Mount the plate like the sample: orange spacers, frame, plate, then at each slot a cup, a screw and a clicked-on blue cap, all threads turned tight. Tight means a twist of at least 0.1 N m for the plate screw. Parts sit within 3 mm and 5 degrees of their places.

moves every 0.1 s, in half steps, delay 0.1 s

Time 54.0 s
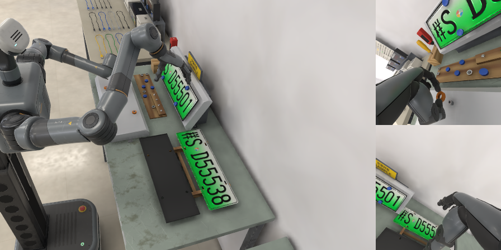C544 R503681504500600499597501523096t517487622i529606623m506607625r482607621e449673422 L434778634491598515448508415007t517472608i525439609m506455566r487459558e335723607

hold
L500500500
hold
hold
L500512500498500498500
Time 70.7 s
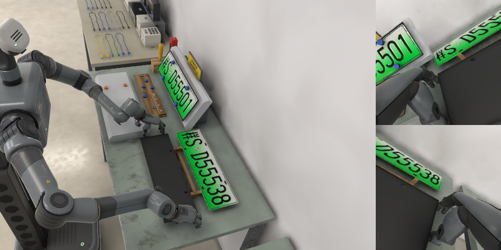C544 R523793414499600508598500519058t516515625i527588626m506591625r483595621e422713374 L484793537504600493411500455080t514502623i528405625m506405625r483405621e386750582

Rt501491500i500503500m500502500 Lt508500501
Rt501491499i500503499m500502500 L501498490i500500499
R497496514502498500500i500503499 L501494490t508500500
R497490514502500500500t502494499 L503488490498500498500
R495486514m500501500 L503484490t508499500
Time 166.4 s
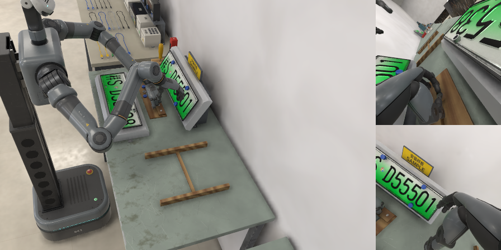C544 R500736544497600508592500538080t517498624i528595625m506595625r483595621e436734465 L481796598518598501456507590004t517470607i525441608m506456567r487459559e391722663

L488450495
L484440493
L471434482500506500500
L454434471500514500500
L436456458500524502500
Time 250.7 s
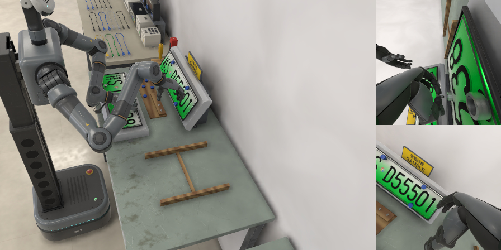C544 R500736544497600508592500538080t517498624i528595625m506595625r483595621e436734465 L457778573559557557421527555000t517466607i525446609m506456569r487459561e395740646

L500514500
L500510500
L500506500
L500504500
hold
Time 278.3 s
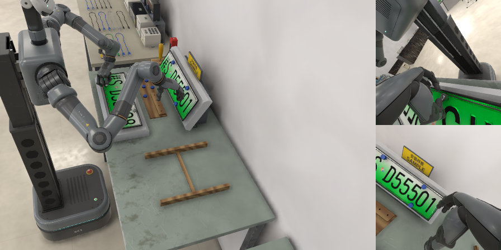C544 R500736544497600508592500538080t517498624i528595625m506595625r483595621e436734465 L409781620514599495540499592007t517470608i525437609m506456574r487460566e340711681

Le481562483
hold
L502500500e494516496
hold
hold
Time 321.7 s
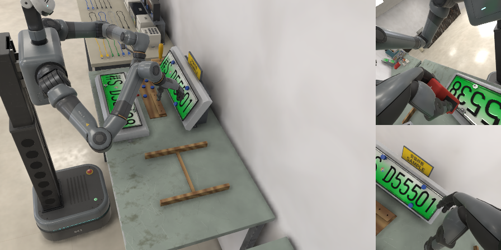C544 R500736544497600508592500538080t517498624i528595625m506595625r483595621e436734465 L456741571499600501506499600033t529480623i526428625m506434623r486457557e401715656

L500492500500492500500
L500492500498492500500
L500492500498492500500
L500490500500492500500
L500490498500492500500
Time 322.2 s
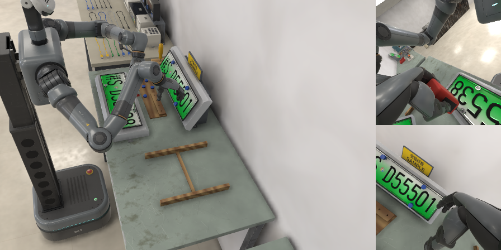C544 R500736544497600508592500538080t517498624i528595625m506595625r483595621e436734465 L456741571498600500496500600034t524480623i526427625m506432624r486457557e399715657

L500490498500492500500t500447474m500525488
L498490500500492500500
L498490500500492500500
L498490500500494500500
hold
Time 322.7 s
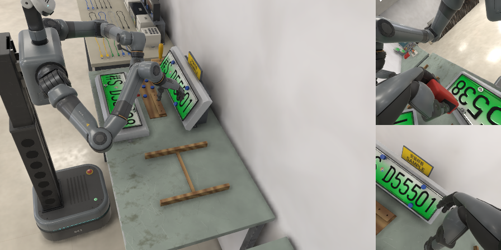C544 R500736544497600508592500538080t517498624i528595625m506595625r483595621e436734465 L456741571498600500486499599034t520480624i526428625m506430624r486457557e398715658

Lt505447473i498529489
hold
hold
L496490500500498500500
L496498500500494500500
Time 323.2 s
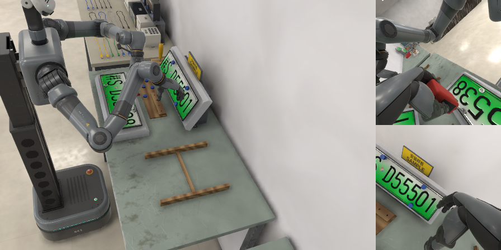C544 R500736544497600508592500538080t517498624i528595625m506595625r483595621e436734465 L457740571498600500485500599034t520480624i526428625m506430624r486457557e398715659

L498502500500492500500t507447473m500527487
L500502502500492500500
L500500502500494500500
L498498500500494500500
L498498500500494500500
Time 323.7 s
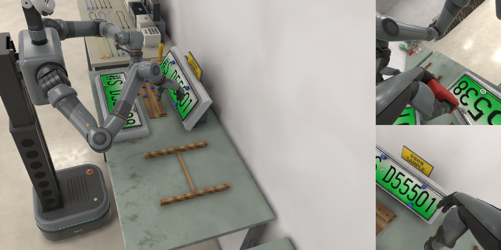C544 R500736544497600508592500538080t517498624i528595625m506595625r483595621e436734465 L456740571498600500479500598034t522480624i526428625m506431624r486457557e397715660

L498498500500494500500
hold
hold
Lt506446473m500526487
hold
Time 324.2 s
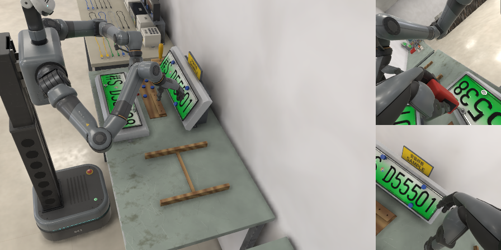C544 R500736544497600508592500538080t517498624i528595625m506595625r483595621e436734465 L456740571498600500475500597034t523480624i526428625m506431624r486457557e397715660

hold
L500484502e502488502
L502470508500498500500e502482504
L502460526500494500500e493480512
L505462548500488500500e481478523
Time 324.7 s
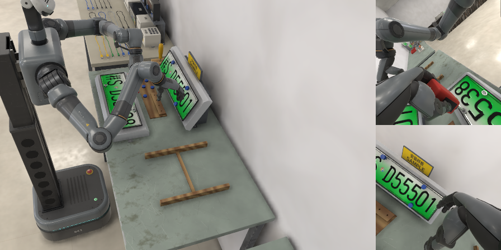C544 R500736544497600508592500538080t517498624i528595625m506595625r483595621e436734465 L457736573498600500474500597034t526481624i526428625m506432624r486457557e397713661

L508474571500480500500
L511488589500470500500
L512492597500464502500
L514492597502464500500
L514492595502466500500
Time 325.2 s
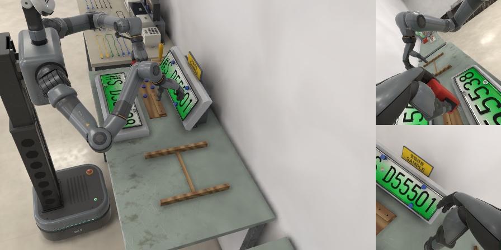C544 R500736544497600508592500538080t517498624i528595625m506595625r483595621e436734465 L459731594498600499451500587034t526481624i526428625m506432624r486457557e386710670

L512492595500466500500
L512492597500464500500
L512492597502464500500
L512492597502464500500
L512492597502464500500
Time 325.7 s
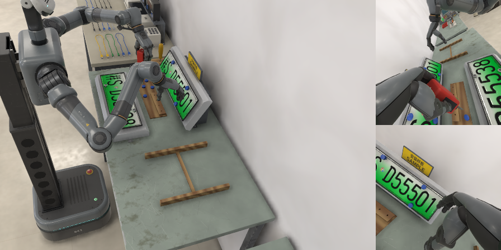C544 R500736544497600508592500538080t517498624i528595625m506595625r483595621e436734465 L463730618499600499428500569034t526481624i526428625m506432624r486457557e372707677

L514492597502464500500e465478512
L514492595500466500500
L512492595500466500500
L512492595502464500500
L514492595502464500500
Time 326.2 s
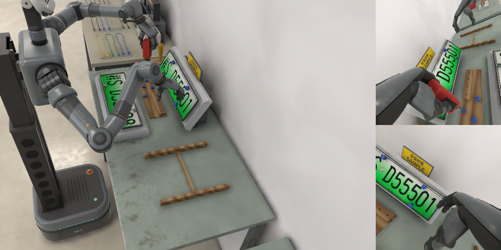C544 R500736544497600508592500538080t517498624i528595625m506595625r483595621e436734465 L467728647499600499408499538034t526481624i526428625m506432624r486457557e363703680

L519492591502466498500
L523494582502466498500
L528494568502468500500
L535494556502472500500
L539496548502474500500
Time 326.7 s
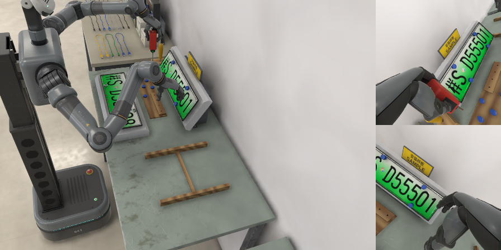C544 R500736544497600508592500538080t517498624i528595625m506595625r483595621e436734465 L472727668499600499401499510034t526481624i526428625m506433624r486457557e362702681

L544496543502474498500
L546496541502474498500
L548496539500474498500
L550496537500474500500
L552498537502474500500e553490477
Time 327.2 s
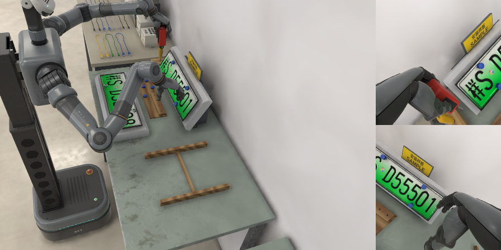C544 R500736544497600508592500538080t517498624i528595625m506595625r483595621e436734465 L485727681499600499401499483034t526481624i526428625m506433624r486457557e373703677

L550500539502476498500
L542502541502482498500
L534508542502488498500
L525514544502494498500
L519518543
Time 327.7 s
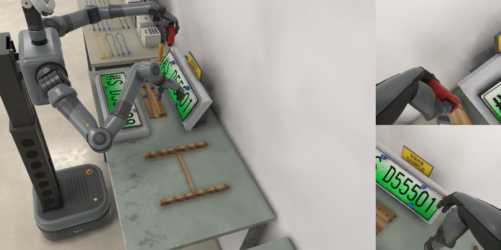C544 R500736544497600508592500538080t517498624i528595625m506595625r483595621e436734465 L497729693500600500406499466034t526480624i526428625m506433624r486457557e386701671

L518520541
L518516541
L514512533
L509508523
L503504512
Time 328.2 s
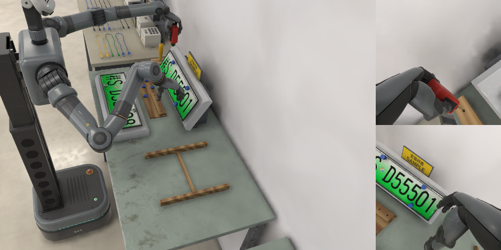C544 R500736544497600508592500538080t517498624i528595625m506595625r483595621e436734465 L501735703500600499406500466034t526481624i526428625m506433624r486457557e395701664

hold
hold
hold
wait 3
L498494498
hold
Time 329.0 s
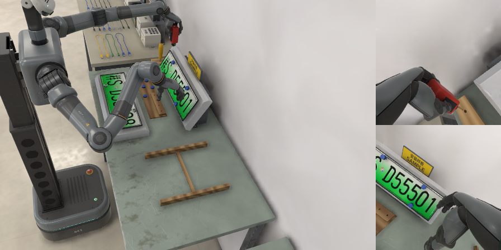C544 R500736544497600508592500538080t517498624i528595625m506595625r483595621e436734465 L502735705500600500406500466034t526481624i526428625m506433624r486457557e396701663

hold
hold
L498510500
L498524500
L498526502
L500520500498500500500
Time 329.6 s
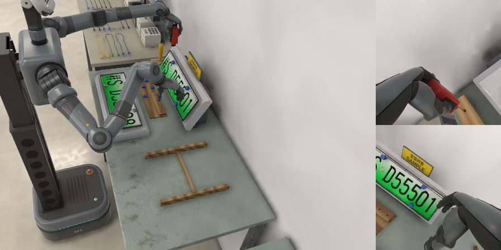C544 R500736544497600508592500538080t517498624i528595625m506595625r483595621e436734465 L501738704500600500406500466034t526481624i526428625m506433624r486457557e396702664

L500518498m500523488
L498518498
L498528498500502500500
L498538500500506500500
L500546500500508500500
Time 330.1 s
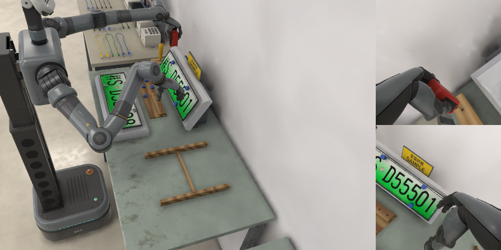C544 R500736544497600508592500538080t517498624i528595625m506595625r483595621e436734465 L501744705500600499406500466034t526481624i526428625m506433624r486457557e396705663

L500546500500506500500
L498538498500506500500
L498524498
L500508498
hold
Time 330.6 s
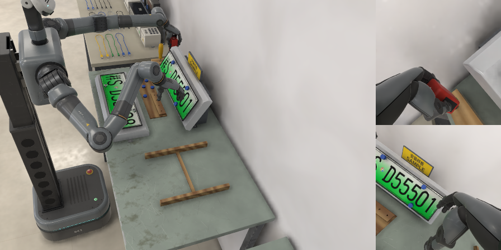C544 R500736544497600508592500538080t517498624i528595625m506595625r483595621e436734465 L501756705500600499404499472034t527481624i526428625m506433624r486457557e397709662

L498496500
hold
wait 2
L498498498t500470491i499515496m500512495
Lt500501500i500501500m500501500
Li500499500m500499500
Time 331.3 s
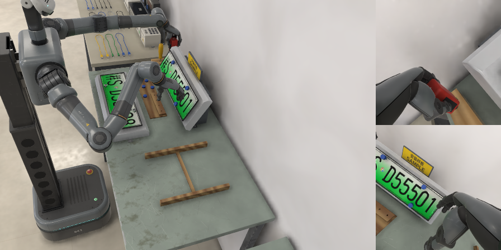C544 R500736544497600508592500538080t517498624i528595625m506595625r483595621e436734465 L501756704500600499404500472035t527481624i526427625m506432624r486457557e397710662

Lt500501500i500499500m500499500
Lt500500499i500498500m500498500
L500498500t500501500i500497500m500498500
Lt496506500i501492500m500491500r500501504
Lt493510500i501488500m500486501r500501505
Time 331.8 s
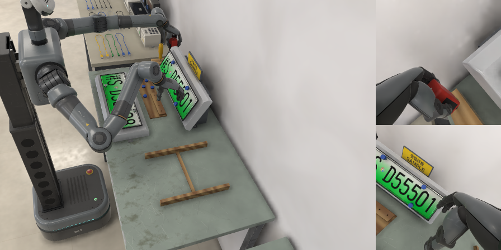C544 R500736544497600508592500538080t517498624i528595625m506595625r483595621e436734465 L501756705500600499404500472042t526485624i526424625m506429624r486457557e397710662

Lt493510500i501488500m500486501r500501505
Lt495505500i501493500m500491500r500501505
Lt497501500i500499500r500501504
Lr500501504
Lt499499500
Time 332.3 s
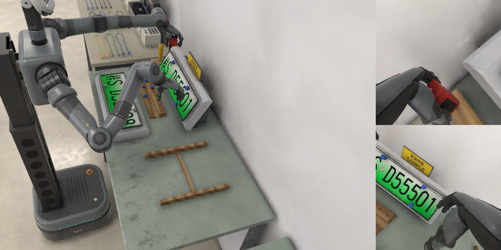C544 R500736544497600508592500538080t517498624i528595625m506595625r483595621e436734465 L501756705500600499404500472065t518494624i527412625m506413625r487459564e397710662

hold
Lt499500500
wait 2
L500482500
L500462500
L500444500
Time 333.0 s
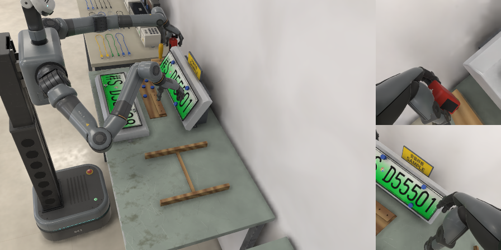C544 R500736544497600508592500538080t517498624i528595625m506595625r483595621e436734465 L501754705500600499404499472064t517494624i527413625m506413624r487460567e397709662

L498438498
L490442491500504500500e483474519
L481450481500508500500
L460470462500516500500
L441488442500524500500
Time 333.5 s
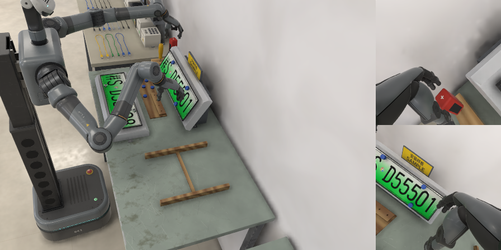C544 R500736544497600508592500538080t517498624i528595625m506595625r483595621e436734465 L499739701500600500403500476064t517494624i527413625m506413624r487460567e393703666

L432500434500528502500
L432504432498530502500
L444514439498532500500
L453526445498532500500
L463536454498534502500
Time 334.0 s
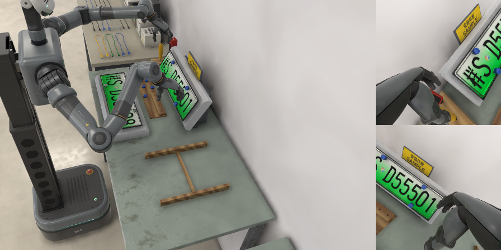C544 R500736544497600508592500538080t517498624i528595625m506595625r483595621e436734465 L482740685500600501400500503064t517494624i527413625m506413624r487460567e372707677

L468540458498534502500
L470540462498534500500
L470540460498534500500
L470540460498532500500
L470540462500532502500e482504503
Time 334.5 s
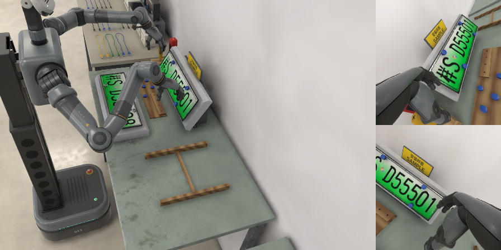C544 R500736544497600508592500538080t517498624i528595625m506595625r483595621e436734465 L474751674500600500406500534064t517494624i527413625m506413624r487460567e364711679

L470540462500534502500e486506501
L472538462500534500500
L472536464498530500500
L476530469498524500500
L483522479500518500500
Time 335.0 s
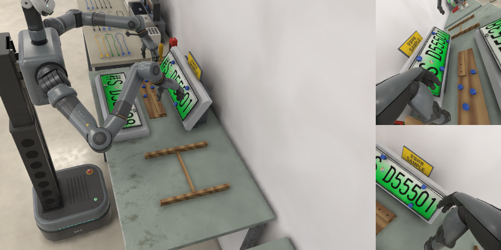C544 R500736544497600508592500538080t517498624i528595625m506595625r483595621e436734465 L466761664500600500420500560064t517494624i527413625m506413624r487460567e360714680

L491514487500512502500
L496506494
hold
hold
hold
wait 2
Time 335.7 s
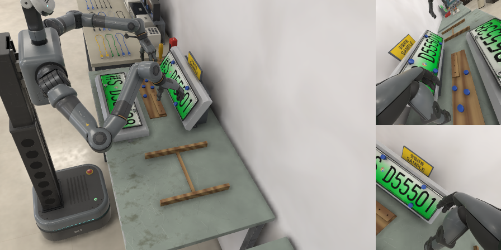C544 R500736544497600508592500538080t517498624i528595625m506595625r483595621e436734465 L464763662500600500424500565064t517494624i527413625m506413624r487460567e359715679

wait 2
Li500499500m500501500
Lt500504500i500495500m500511498
Lt500511500i501488500m500533480
Lt500516499i501485499m500539462
Lt500515498i501488499m500528460
hold
Lm500503490
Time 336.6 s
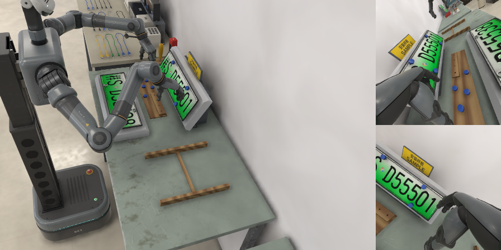C544 R500736544497600508592500538080t517498624i528595625m506595625r483595621e436734465 L464763662500600500424500565068t517509623i529396624m506454589r487460567e359715679

Lm500501494
Lm500500495
L494500502500502496500t500495502i499505501
L482502503502506492500t500489502i499511501
L470514504505510486500t500489501i499510500
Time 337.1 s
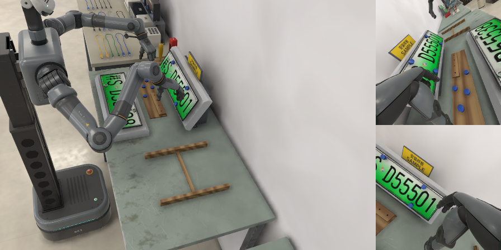C544 R500736544497600508592500538080t517498624i528595625m506595625r483595621e436734465 L464764662501600500425500566068t517512622i529399625m506456575r487460567e359715679

L459536508507516480500t500489500i499507499
L465562510507516480500t500490496i499507493
L485586511505512486500t500488488i499510487
L504594508502506492500t500488485i499511485
L514584505t500490488i499510490
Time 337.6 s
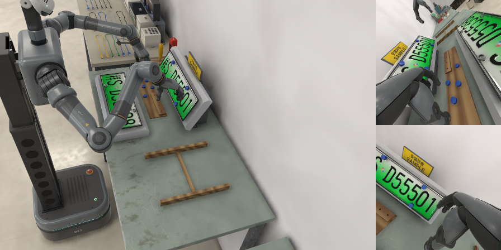C544 R500736544497600508592499538080t517498624i528595625m506595625r483595621e436734465 L457773664515599505433507574043t517495622i527414622m506456575r487460567e348719680

L514564505t500490494i499510495
L508542502t500494499i500501499
L504520500t501486496i499513495m500500498r500500498
Lt501497500i500503500m500499500r500501500
Li500502501m500500501r500500501
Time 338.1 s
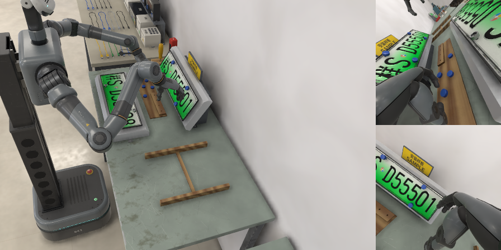C544 R500736544497600508592500538080t517498624i528595625m506595625r483595621e436734465 L460791665517598505434508575018t517477607i526429608m506456574r487459566e352727677

Lt500503501i500501501m500500501r500500501
Lt501490496i499513494m500500498r500499498
Lt499500500i500499500m500501500r500500499
Lm500500501r500500501
Lm500500501
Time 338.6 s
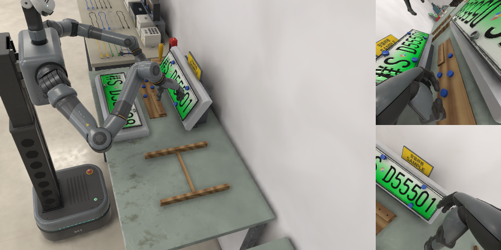C544 R500736544497600508592500538080t517498624i528595625m506595625r483595621e436734465 L460791665517598505434508575006t518471606i525440605m506456574r487459565e352727677

Lr500500501
L504504496t500501500e506496500
L513512489
L519516483
L519520481
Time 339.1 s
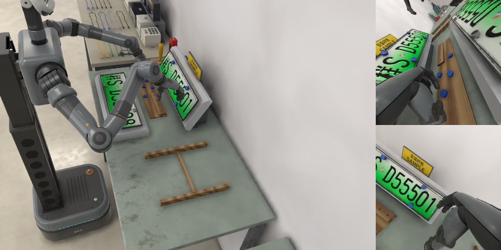C544 R500736544497600508592500538080t517498624i528595625m506595625r483595621e436734465 L461793664517598505434508575015t517476607i526432609m506456575r487460567e353727677

L517520487
L510516495
L504512498
L502512500
L500510500
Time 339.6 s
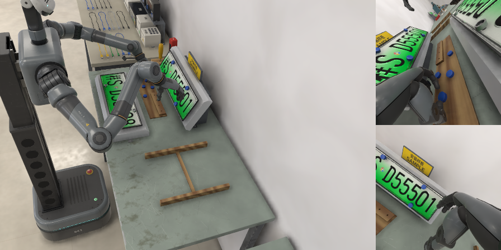C544 R500736544497600508592500538080t517498624i528595625m506595625r483595621e436734465 L465797662517598505434507575015t517476607i526432609m506456575r487460567e357730675

hold
hold
Lt500498500i500502500
Lt500492500i499508500
Lt500497500i500501500
Lt501498499i500502499m500500498r500500498
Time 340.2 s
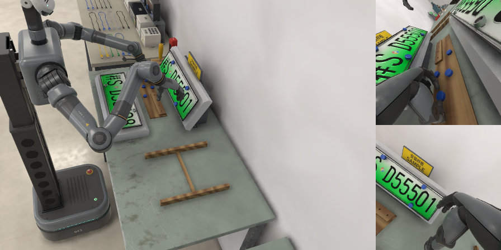C544 R500736544497600508592500538080t517498624i528595625m506595625r483595621e436734465 L465799662517598505434508575012t517474607i526434609m506456575r487460567e357731674

Lt500499500i499503500m500500501r500501500
Lm500500501r500500501
Lt500497501i500504501m500500501r500500501
Lt501500499i500500499
Lt501497498i500502498m500500497r500500497
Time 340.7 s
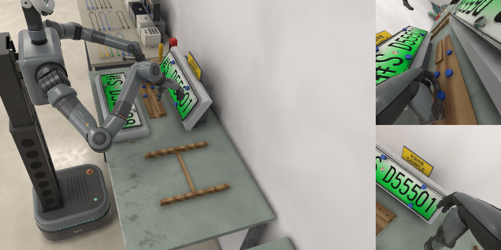C544 R500736544497600508592500538080t517498624i528595625m506595625r483595621e436734465 L465798662517598505434508575007t517471608i525438609m506456575r487460567e357731674

hold
Li500504499m500500497r500500497
Lm500500497r500500497
Lm500500497r500500497
Lm500500497r500500497
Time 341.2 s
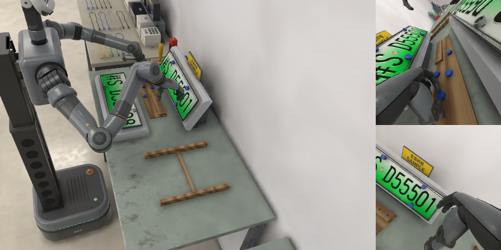C544 R500736544497600508592500538080t517498624i528595625m506595625r483595621e436734465 L465799662517598505434508575008t517471607i525438609m506456571r487460563e357731674

hold
Lt501496499m500500497r500499498
hold
L500496500
L498488498m500499498r500499498
L494476498
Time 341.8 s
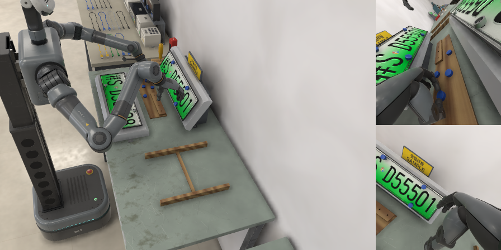C544 R500736544497600508592500538080t517498624i528595625m506595625r483595621e436734465 L464798662517598505434507575007t517471607i525438609m506456567r487459559e357731674

L486468495
L480458493
L476446493
L469434486500502500500
L461424476500508500500
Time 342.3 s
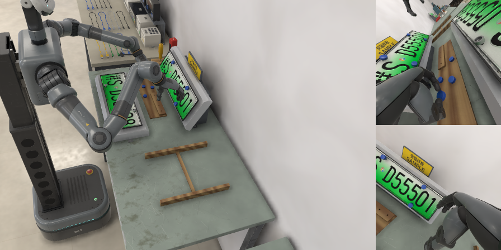C544 R500736544497600508592500538080t517498624i528595625m506595625r483595621e436734465 L461788660517598505434507575008t517471607i525438609m506455565r487458558e352726677

L452434459500516500500e463450516
L444458439498526502500e467464510
L440482424498532502500e472480504
L443494420498536500500
L448500425500536500500
